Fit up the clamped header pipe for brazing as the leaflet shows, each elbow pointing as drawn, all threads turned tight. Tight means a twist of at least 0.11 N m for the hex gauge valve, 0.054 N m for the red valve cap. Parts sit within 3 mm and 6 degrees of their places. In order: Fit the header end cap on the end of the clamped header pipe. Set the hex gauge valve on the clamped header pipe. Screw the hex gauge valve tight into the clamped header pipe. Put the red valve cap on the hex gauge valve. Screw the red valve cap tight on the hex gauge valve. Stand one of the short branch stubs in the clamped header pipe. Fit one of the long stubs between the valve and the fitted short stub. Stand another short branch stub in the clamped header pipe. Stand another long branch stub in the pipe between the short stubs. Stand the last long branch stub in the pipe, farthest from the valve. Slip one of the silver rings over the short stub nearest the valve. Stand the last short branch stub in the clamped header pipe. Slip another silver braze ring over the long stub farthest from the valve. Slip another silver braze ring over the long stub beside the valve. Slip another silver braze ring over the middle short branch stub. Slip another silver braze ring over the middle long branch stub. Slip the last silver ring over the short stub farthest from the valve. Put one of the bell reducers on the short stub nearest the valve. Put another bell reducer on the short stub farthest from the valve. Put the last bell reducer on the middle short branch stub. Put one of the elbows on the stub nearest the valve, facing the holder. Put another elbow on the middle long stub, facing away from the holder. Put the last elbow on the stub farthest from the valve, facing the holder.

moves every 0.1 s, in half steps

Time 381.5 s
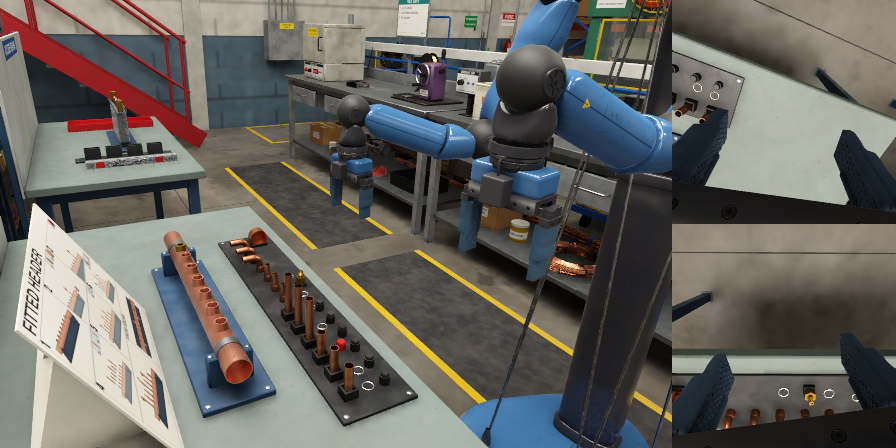C522 R511607524500600500563500422094e589564534 L557575396500600500563500422094e627540427

hold
R500494500 L500494500
R500482500e500482500 L500482500e500482500
R500470500e500468500 L500470500e501470501
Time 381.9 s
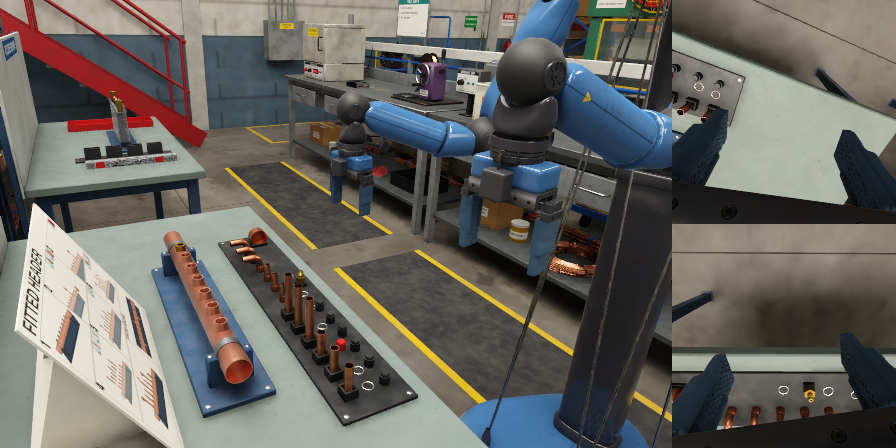C522 R511604524500600500563500422094e589563534 L557572396500600500563500422094e627539427

R500472500e500468500 L501472501e501470501
R503486500e500484500 L504486501
hold
R500500500
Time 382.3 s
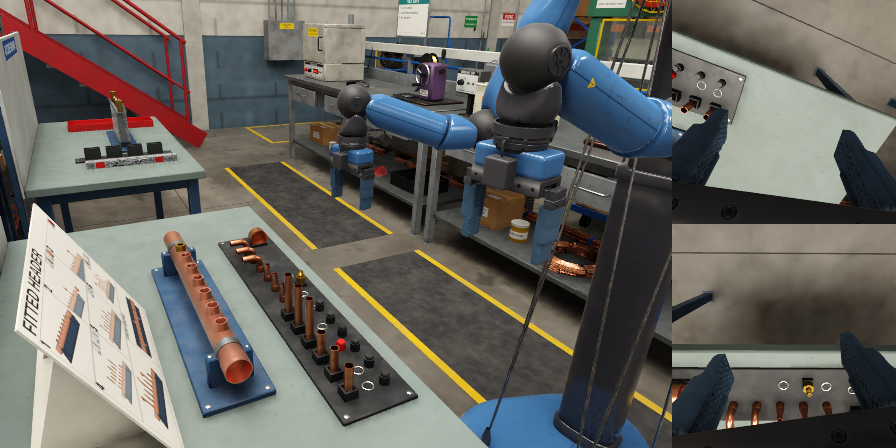C522 R511601524500600500563500422094e589558534 L558569397500600500563500422094e627535427

L499500499
hold
hold
B501499499
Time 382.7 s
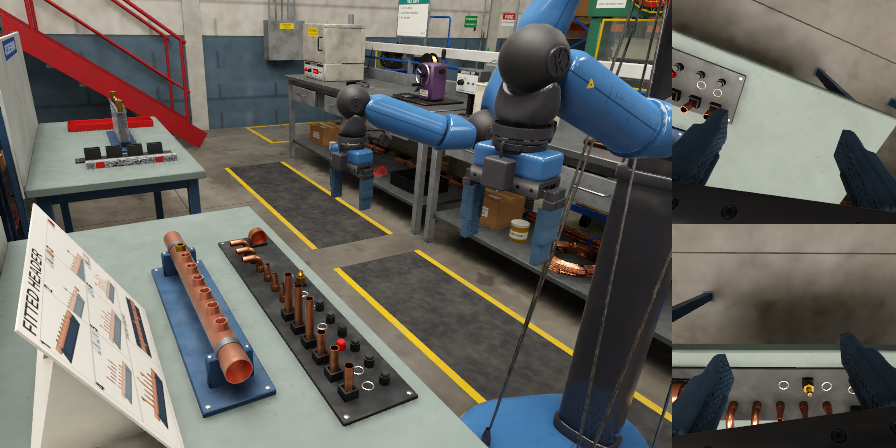C522 R511601524500600500563500422094e589559534 L557569396500600500563500422094e627535427

B504498498
B507496497
B510493496
B513491494
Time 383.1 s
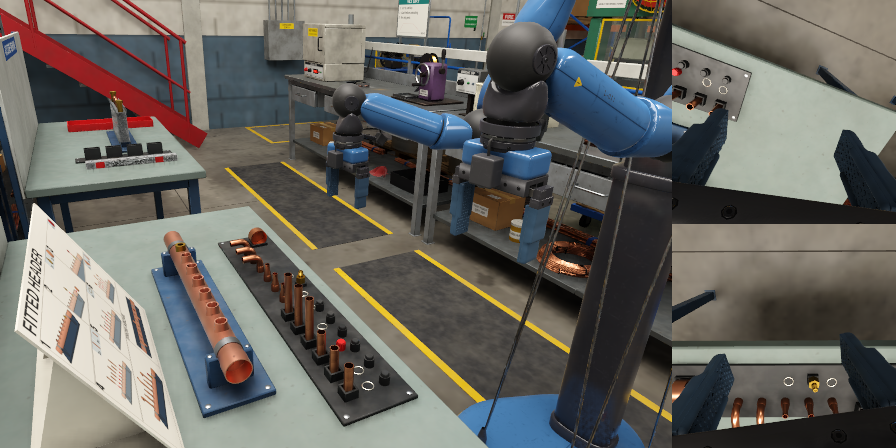C522 R509601525500600500562500422094e586559535 L554569397500600500562500422094e623535427

B516490492
B518488491
B521486490
B523485489
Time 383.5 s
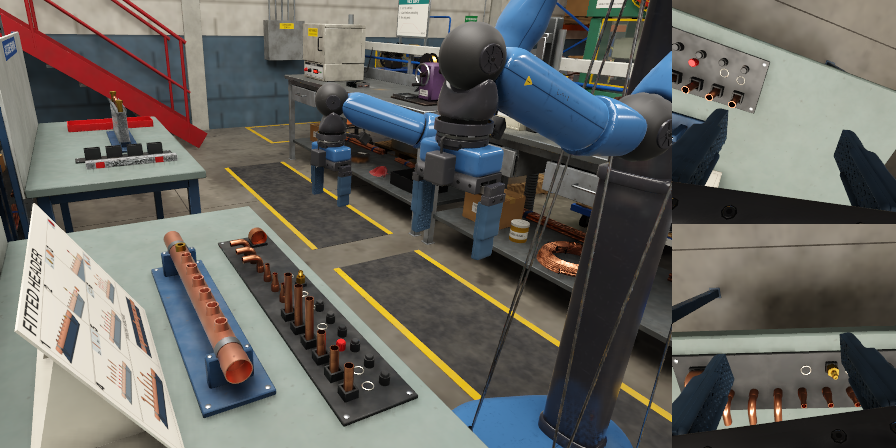C522 R498601529500600500559500420094e577559536 L539569400500600500560500420094e611535428

B525484488
B527483487
B529481486
B531480485
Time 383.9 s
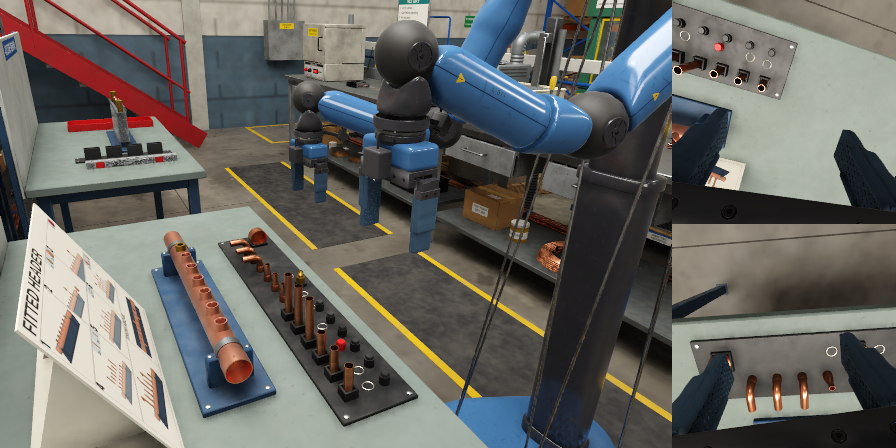C522 R484601535500600500556500417094e564559538 L519569404500600500556500417094e594535429

B532479484
B532479484
B533478484
B534478484
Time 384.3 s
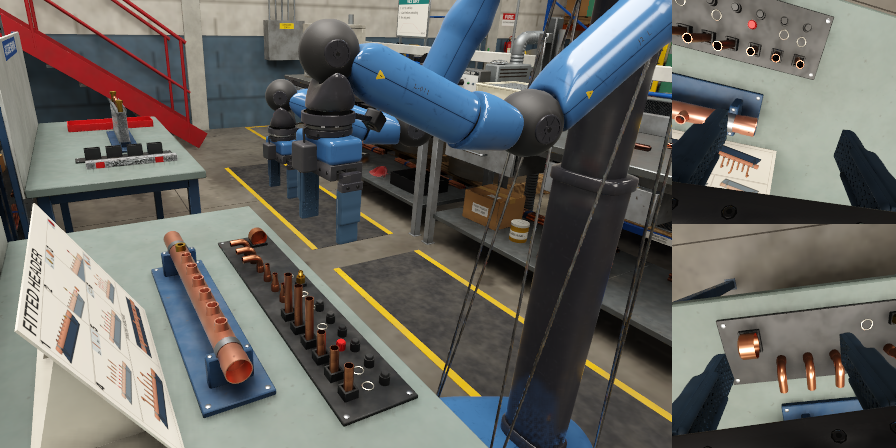C522 R468601542500600500552500414094e548559542 L497569410500600500552500415094e572535431

B534477483
B533478483
B533478484
B533479484
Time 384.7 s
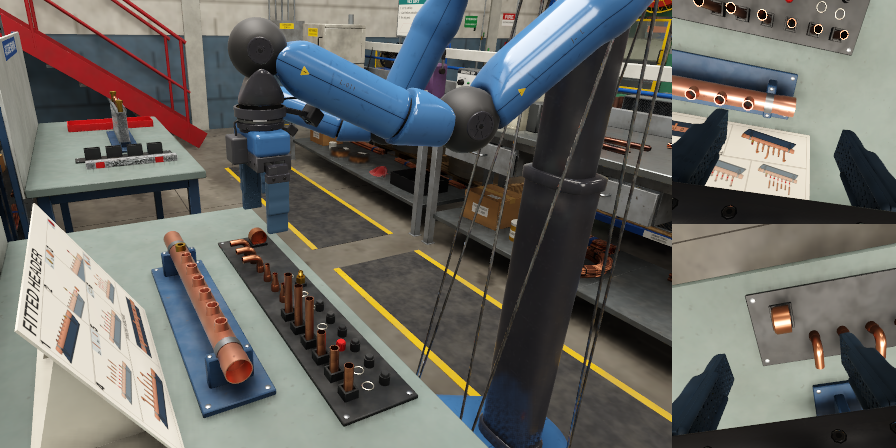C522 R452601551500600500547500412094e532559547 L474569418500600500547500412094e551535435

B532479484
B531480485
B530481486
B528482487
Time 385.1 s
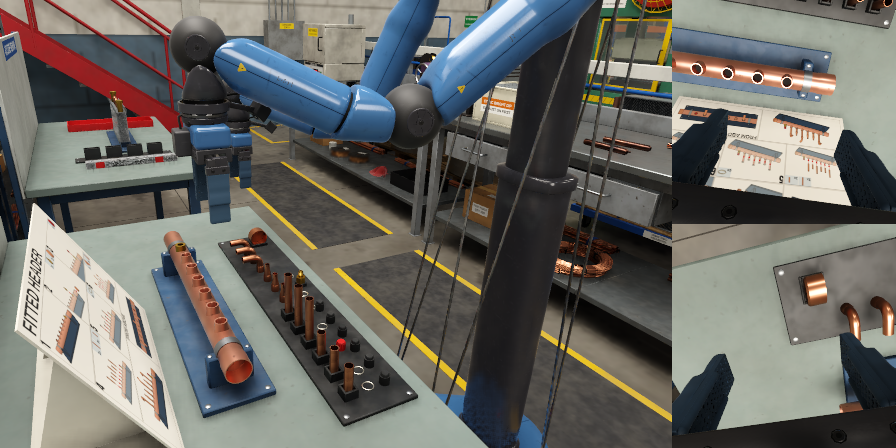C522 R437601560500600500543500410094e517559552 L453569425500600500543500410094e531535439

B525483487
B523484488
B521486490
B519488491
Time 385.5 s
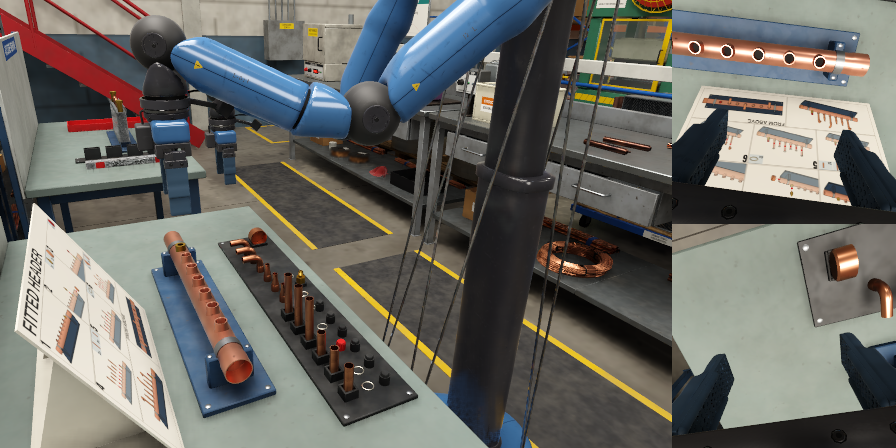C522 R427601567500600500540500408094e506558556 L438569432500600500540500408094e515535443

B516490492
B514492494
B511493495
B508495496
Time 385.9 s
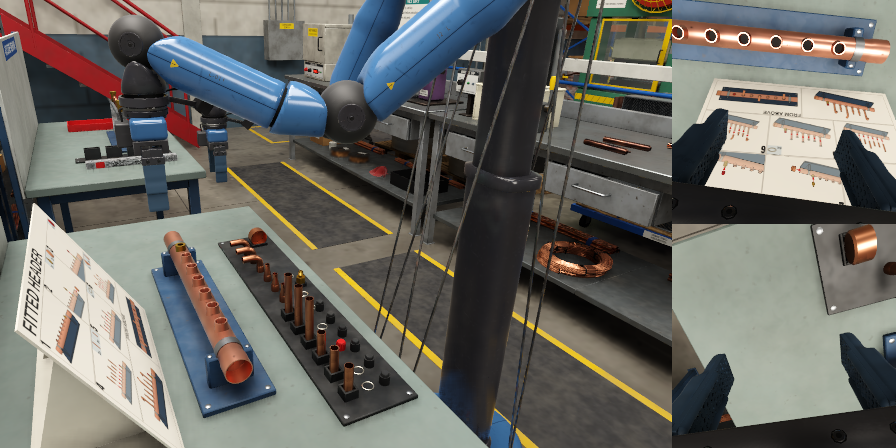C522 R422601571500600500538500408094e500558559 L430569435500600500538500408094e507535445

B504497498
hold
hold
hold
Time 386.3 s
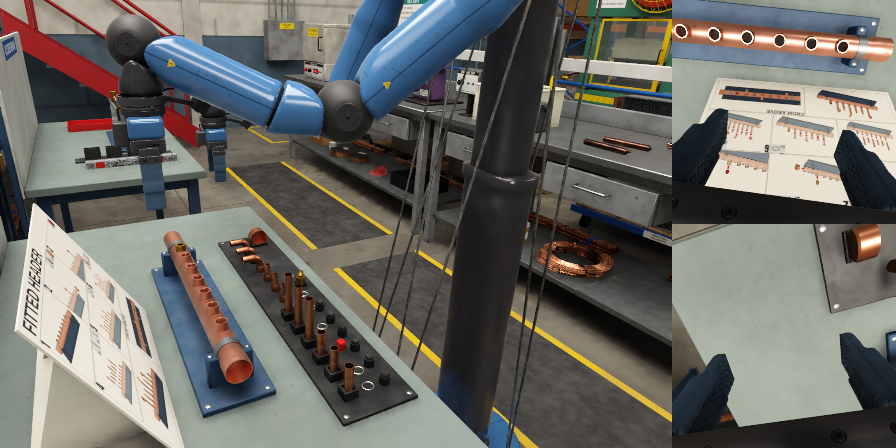C522 R421601571500600500538500408094e499559559 L429569436500600500538500408094e505535446

hold
hold
hold
L499500501
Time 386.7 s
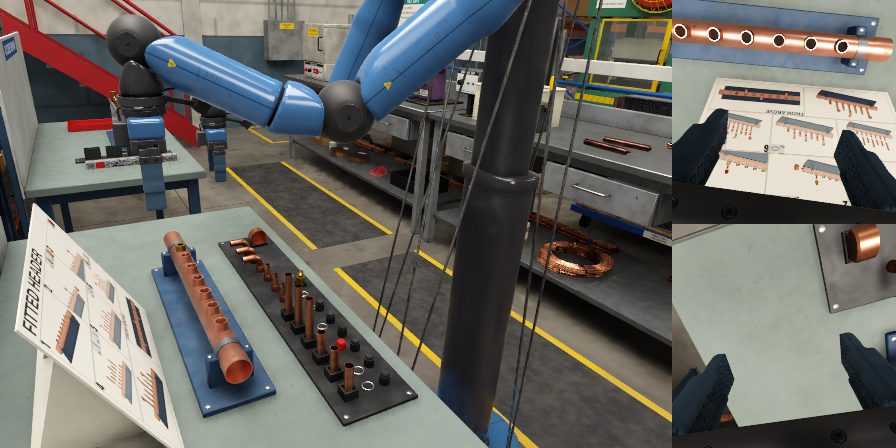C522 R421601571500600500538500408094e499559559 L430569436500600500538500408094e505535446

hold
hold
hold
R509508492500486500464 L511512494500500500460
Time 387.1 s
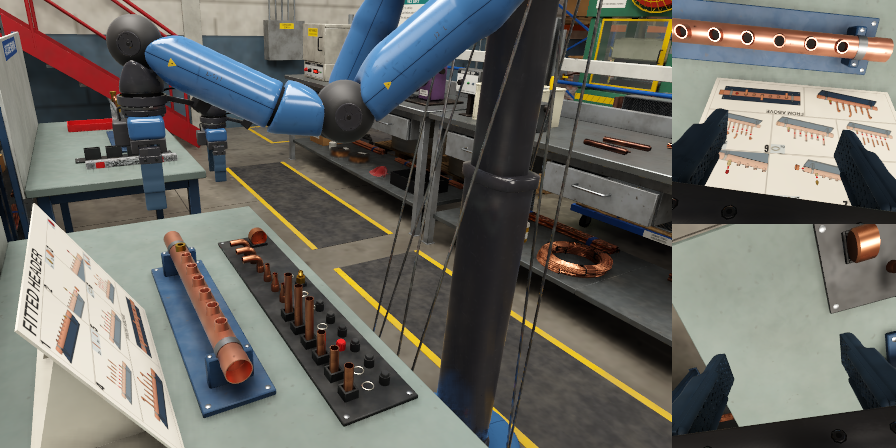C522 R421601571500600500539500408094e499559559 L430569436500600500538500408094e505535446

R520520486500466500500 L525526487500500500460
R537538474500440500500 L545542476500498500460
R552550463500418500500 L564552464500498500460
R561558458500406500500 L578554457500498500460
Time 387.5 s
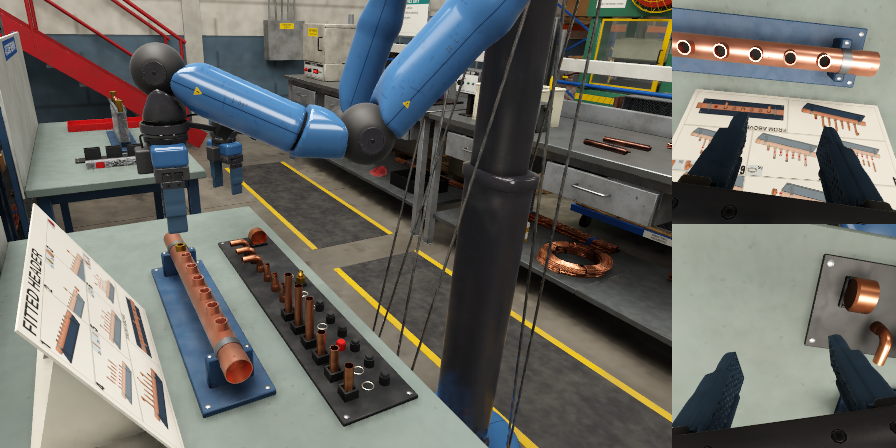C522 R429609566500600500574500432076e507561557 L439578431500600500539500408061e514543444

R564560455499400501500 L584550454500498500471
R564562455499398501500 L587546454500498500500
R563564457500398500500 L587542454
R557562460500406500500 L587536454500498500500
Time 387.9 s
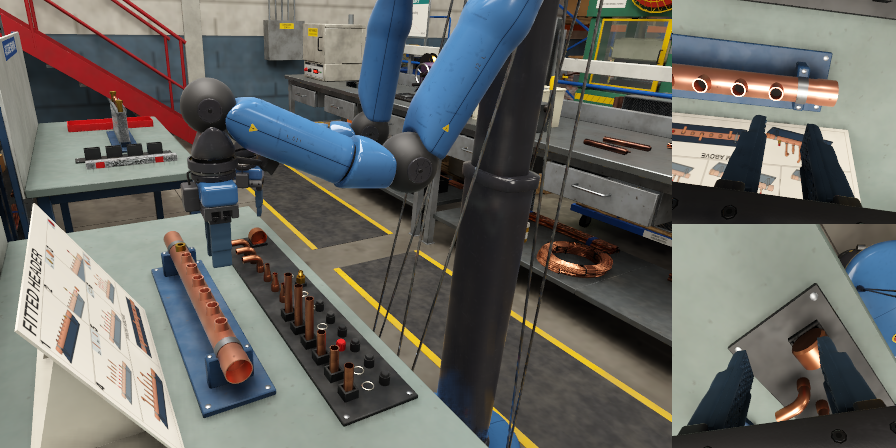C522 R444625555500600500599500513058e523564555 L460589419499600500540500409032e531554442

R549560466500418500500 L588532452
R533554478500446500500 L589526451499498499500
R518550489500472500500 L592524451
R507538495 L592520451499498499500
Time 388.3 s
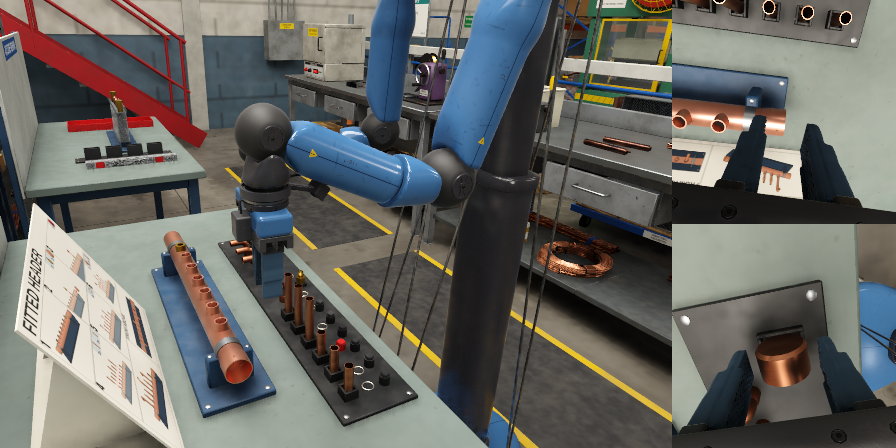C522 R451637550500600501589500546058e529564554 L481595408499600500542500409032e547560443

R501526499499498501500 L593516449501496499500
R499512501 L593512449
R500502500500500500500 L592510451499498499500
L589514451499498499500
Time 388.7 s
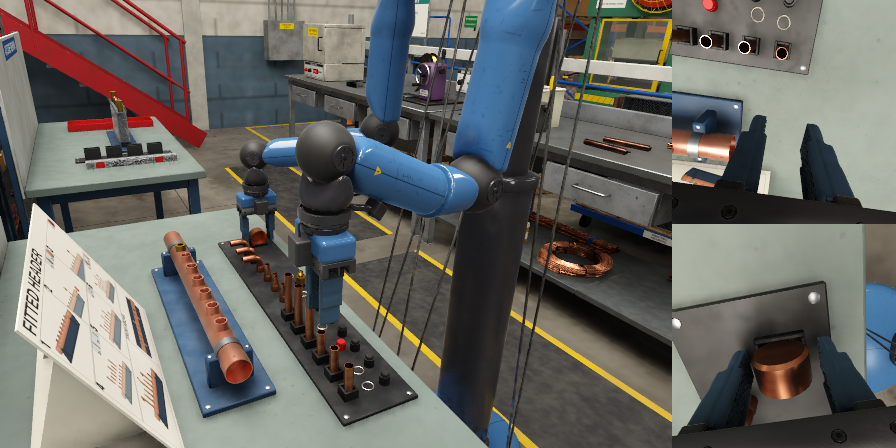C522 R451639550500600500588500547058e529564554 L501598397500600500544500410032e559563445

L585522453499498499500
L585528453499498499500
L588534452499498499500
L589536451499498499500
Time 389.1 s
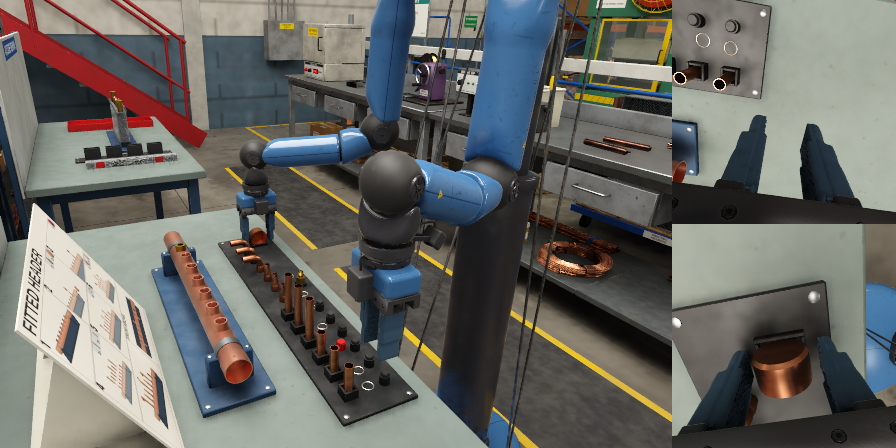C522 R451639550500600500588500547058e529564554 L521605386500600500545500411032e567564449

L588534452500498500500
L578530457500498500500
L564526464499498499500
L544518475
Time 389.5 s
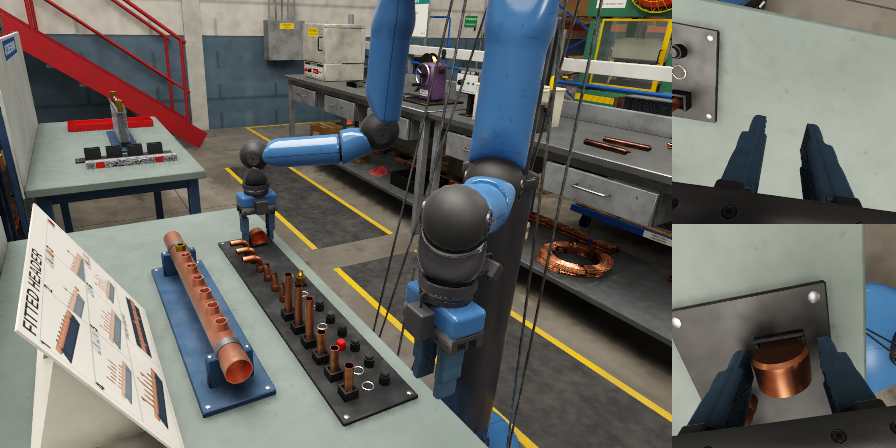C522 R451639550500600500588500547058e529564554 L537611378499600500546501411032e569564450

L526510483
L512504492
hold
hold
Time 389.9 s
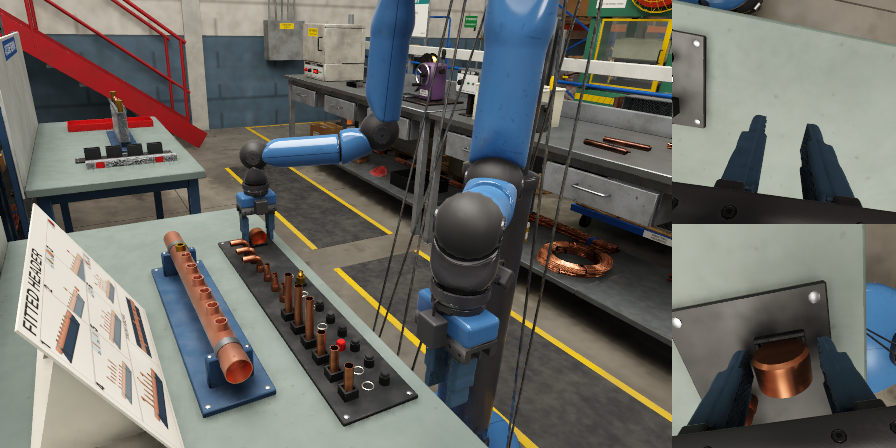C522 R451639550500600500588500547058e529564554 L539612376500600500546500411032e570564450

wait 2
R500500500500500500460
R500500500500500500460
R499500501500500500460
hold
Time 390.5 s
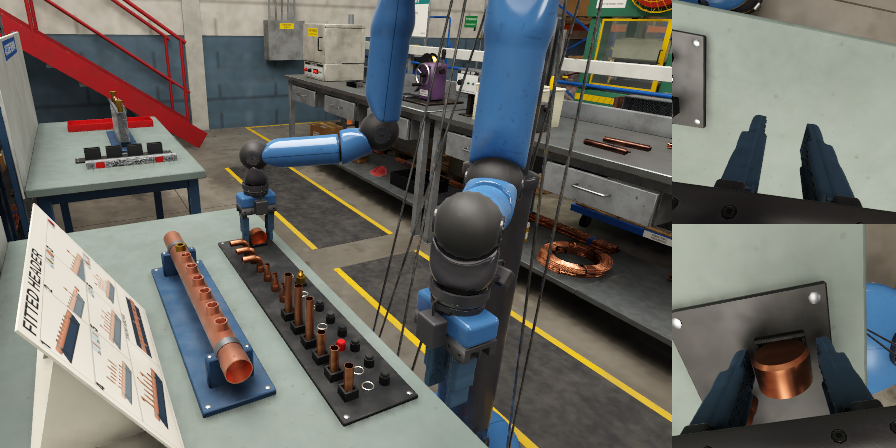C522 R450639550500600500588500547048e529564554 L539612376500600500546500411032e570564450

R500498500500500500460
R503498500500500500460
R500496500500500500490
R500486500500500500490
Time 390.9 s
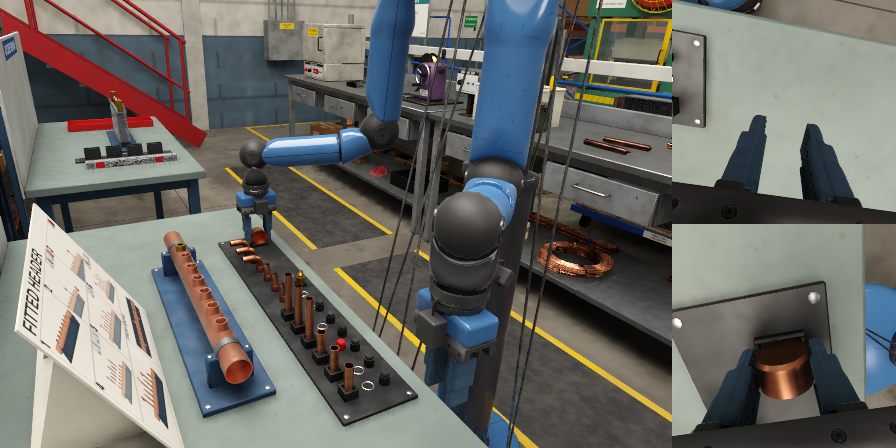C522 R450639550500600500588500547044e529564554 L539612376500600500546500411032e570564450

R494474498500500500490
R474472487
R446474476
R423482466
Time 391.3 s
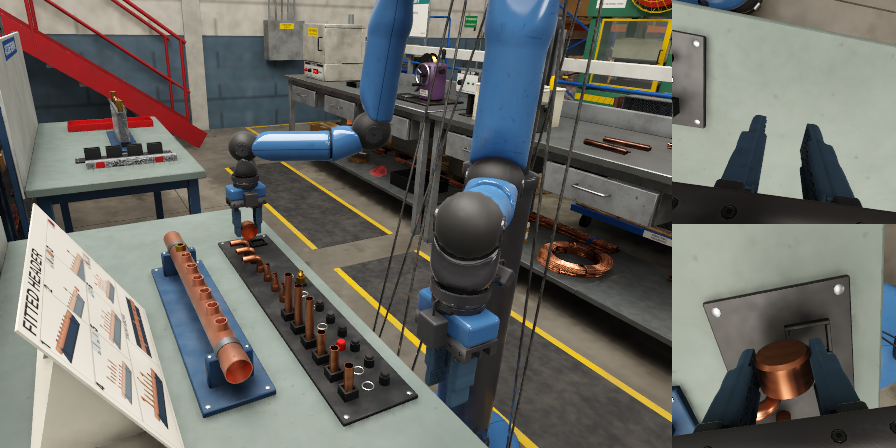C522 R442633547500600500588500547044e524564554 L539612376500600500546500411032e570564450

R406488459
R401490455
R402490453
R402490453
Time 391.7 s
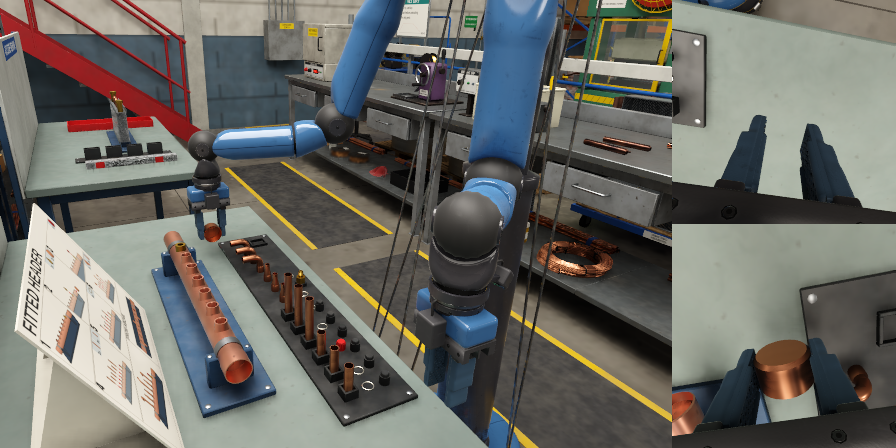C522 R420631537500600500588499547044e501559550 L539612376500600500546500411032e570564450

R405490453
R417490458
R430492464
R452494473
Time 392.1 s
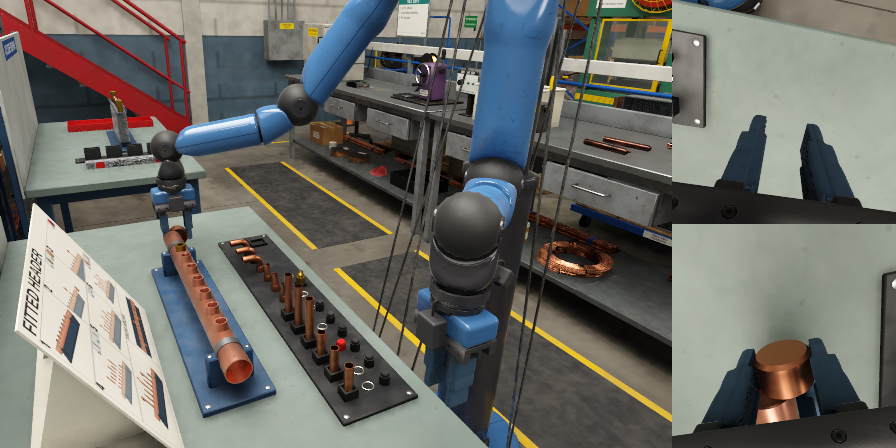C522 R403630528500600500588500547044e479548544 L539612376500600500546500411032e570564450

R471496485
R488498495
hold
hold
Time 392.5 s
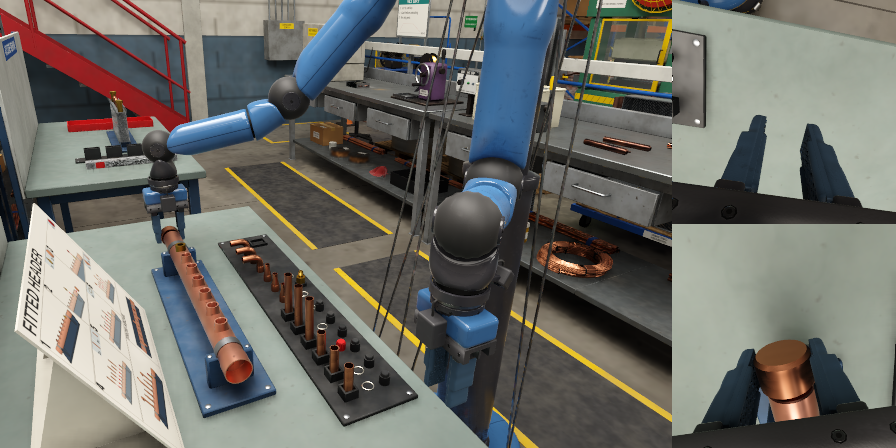C522 R400629526500600500588500547044e474544542 L539612376500600500546500411032e570564450

hold
hold
R501500496
R504498493
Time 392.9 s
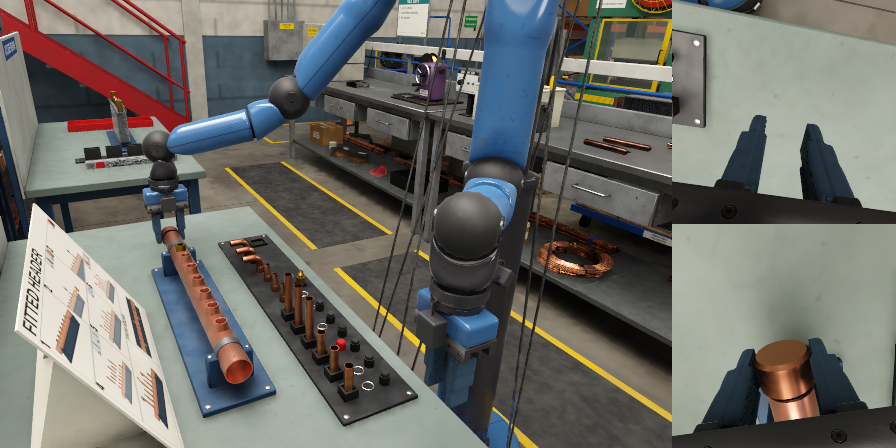C522 R400629526500600500588500547044e474544542 L539612376500600500546500411032e570564450

R507498493
R507500493
R506500490
R505498488
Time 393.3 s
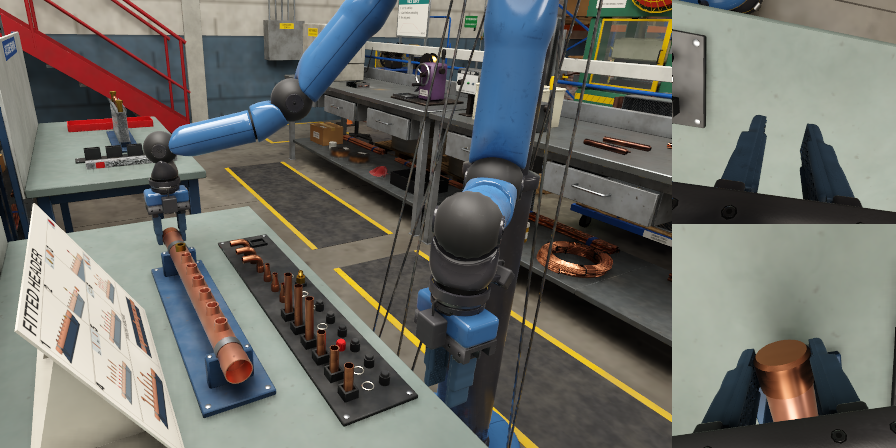C522 R402629524500600500588500547044e475545541 L539612376500600500546500411032e570564450

R505498488
R504498490
R504498490
R505498488
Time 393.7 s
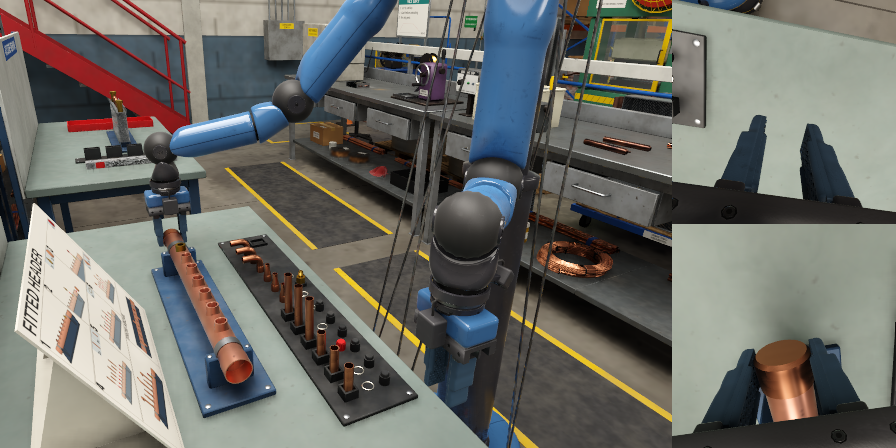C522 R403629522500600500588500547044e476545541 L539612376500600500546500411032e570564450

R505498488
R504498490
R504498490
R505498491
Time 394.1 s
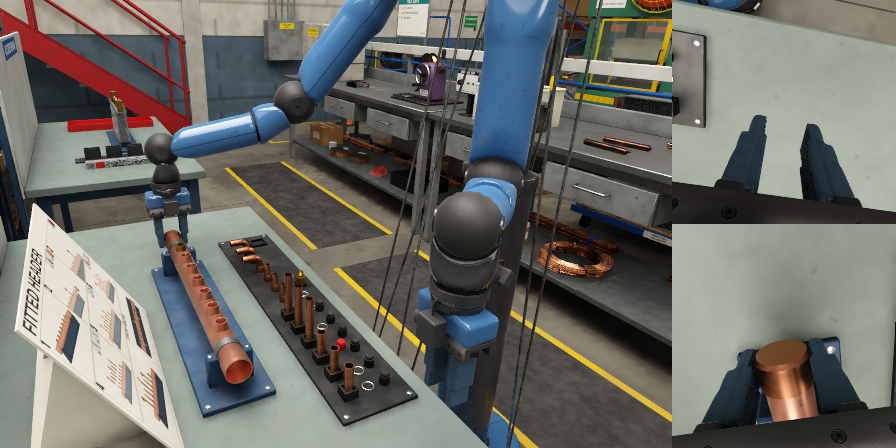C522 R404629520500600500588500547044e477546540 L539612376500600500546500411032e570564450

R502498494
hold
hold
R501498499
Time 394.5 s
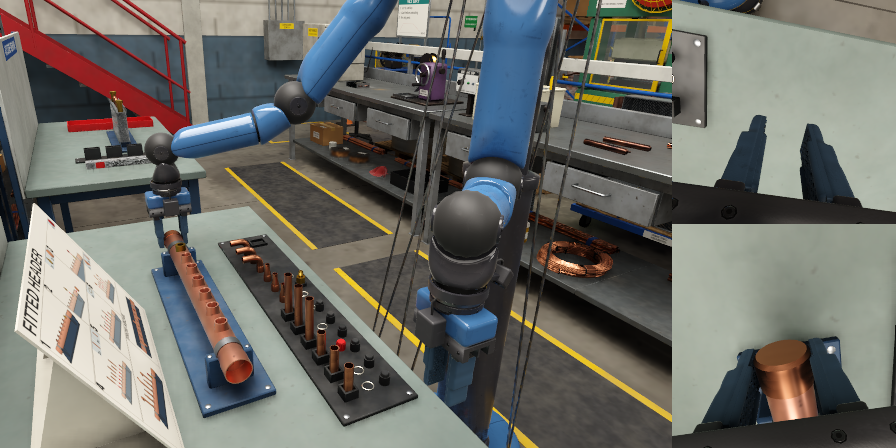C522 R404629520500600500588500547044e478546540 L539612377500600500546500411032e569564450

hold
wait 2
R503498497500500500510
hold
hold
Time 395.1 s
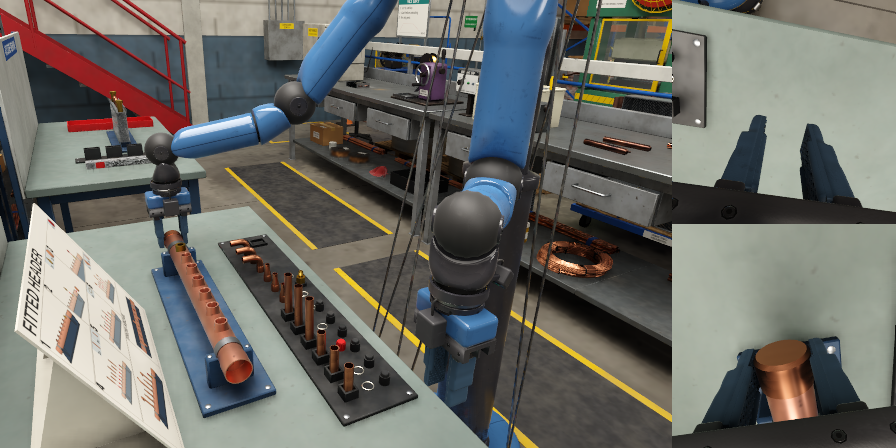C522 R404629520500600500588500547044e478546540 L539612376500600500546500411032e570564450

hold
L501500499
hold
hold
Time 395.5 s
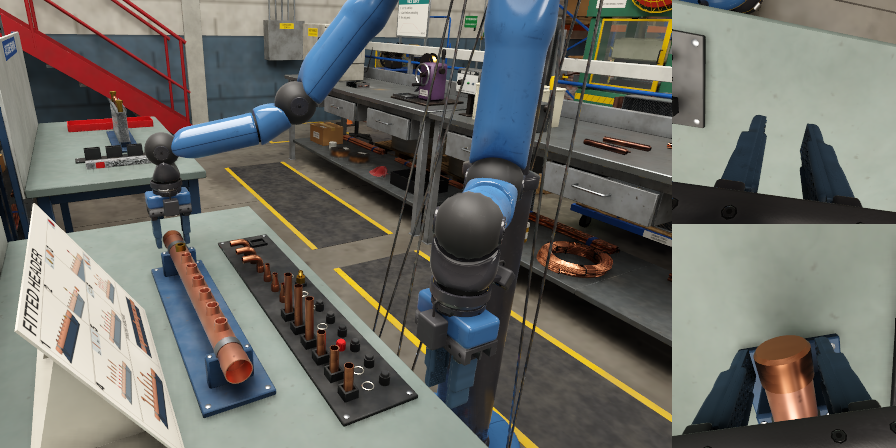C522 R404629519500600500588500547054e478546540 L539612376500600500546500411032e570564450

R500488500
R500472497
R500454497
R503440500
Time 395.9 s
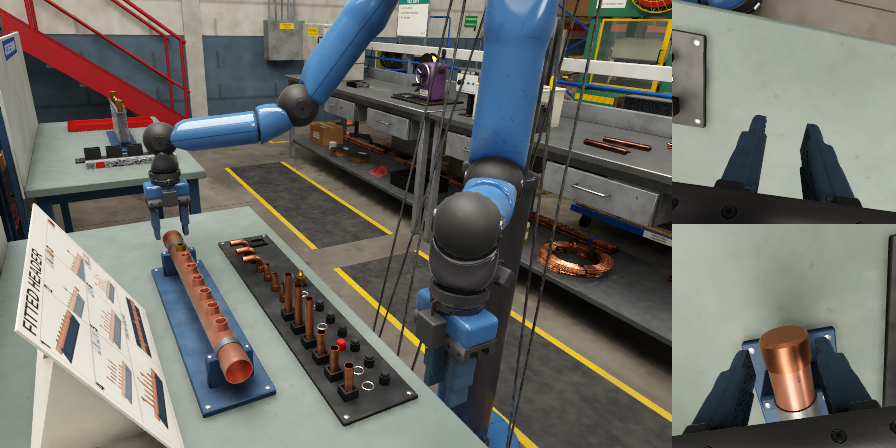C522 R404621519500600500588500547054e480548540 L539612376500600500546500411032e569564450

R521450495500512500500
R546472487499526499500
R572492479499540499500
R592504472500552500500
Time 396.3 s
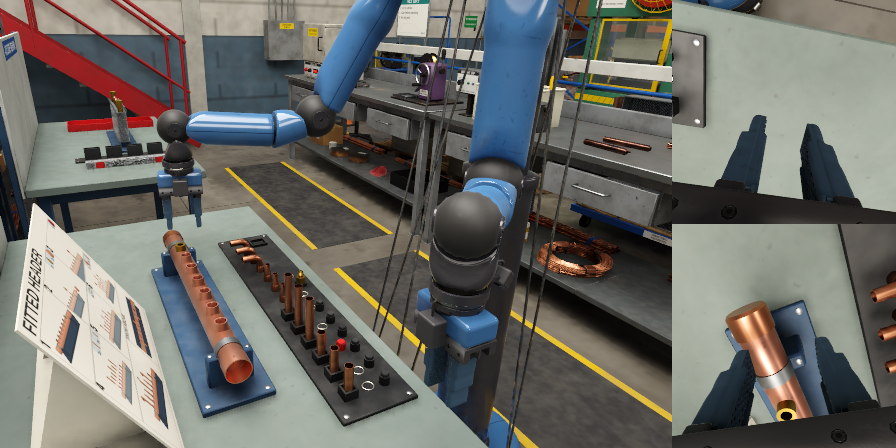C522 R416616515500600500597501525054e490554541 L539612376500600500546500411032e569564450

R604510470501558499500
R606510468501560499500
R604510470499560499500
R604512470499558499500
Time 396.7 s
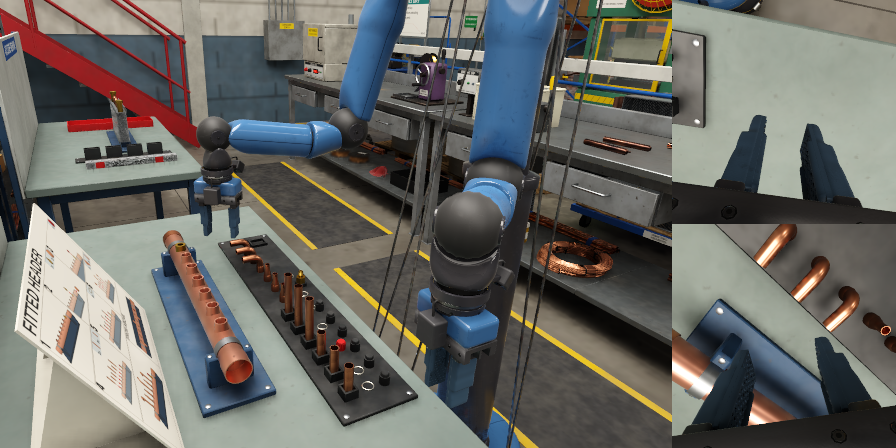C522 R437618509499600500599501485054e509561544 L539612376500600500546500411032e570564450

R604514470499558499500
R604514470500560500500
R603518469501560499500
R602522470500558497500
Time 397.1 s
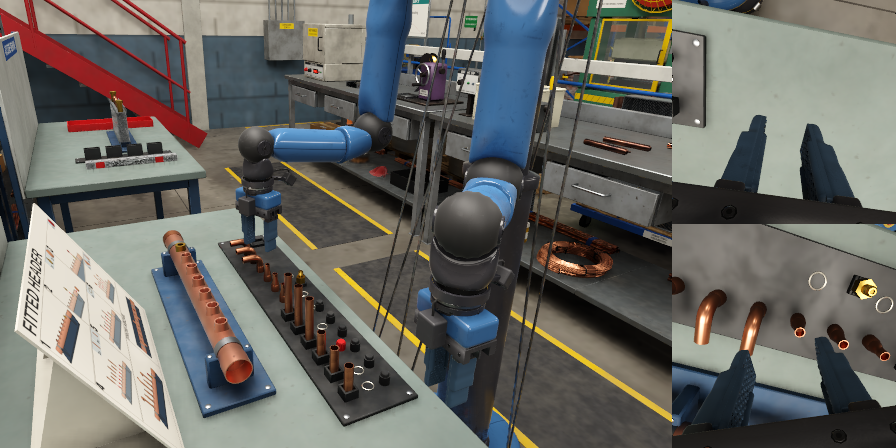C522 R460621502499600501582501443054e524564550 L539612376500600500546500411032e569564450

R599532470499556499500
R595544472499554499500
R577554477499546499500
R551560484499532499500
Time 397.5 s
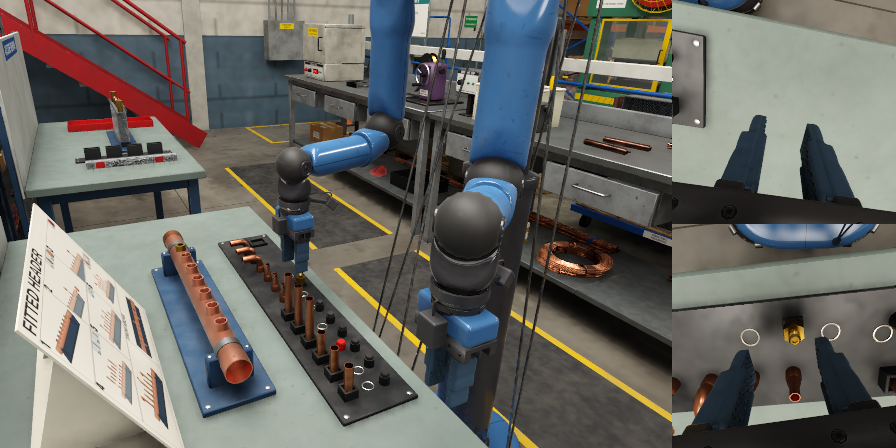C522 R481632496500600500551501414054e532564557 L539612376500600500546500411032e570564450

R529554491499518499500
R511538497
R501520499
hold
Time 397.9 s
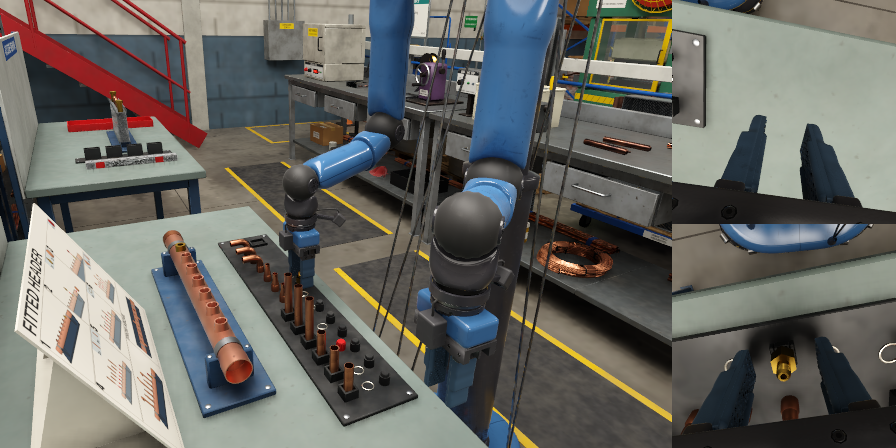C522 R484639495500600500547500412054e532564557 L539612376500600500546500411032e570564450

hold
R500498500500500500460
R500498500500500500460
R500500500500500500460
hold
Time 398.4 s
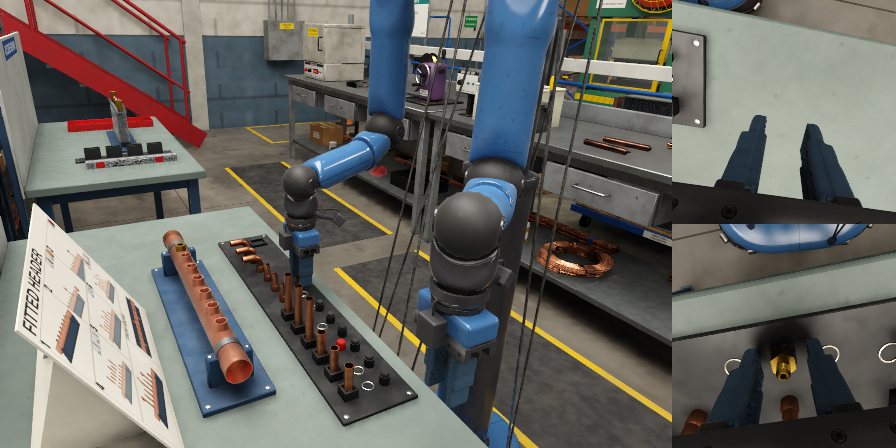C522 R484639495500600500547500412033e532564557 L539612376500600500546500411032e570564450

R500500500500500500460
hold
hold
hold
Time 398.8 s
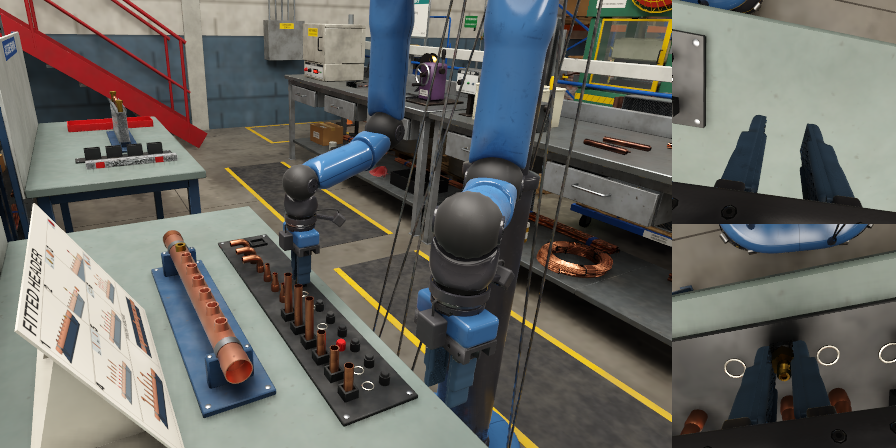C522 R484639495500600500547500412018e532564557 L539612376500600500546500411032e570564450

hold
R500490500
R500476500500498500500
R486462501500482500500
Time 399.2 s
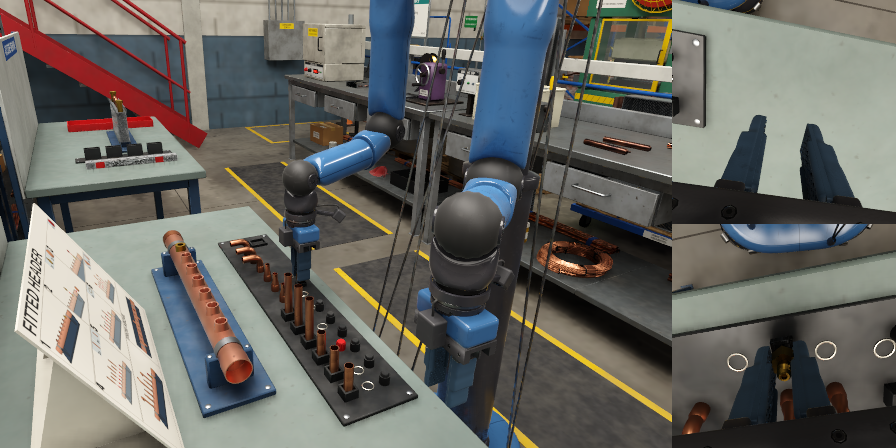C522 R483636495500600500549500413018e533564557 L539612376500600500546500411032e570564450

R465454501500458500500
R445458499500434500500
R431468500500414500500
R421472502501404501500
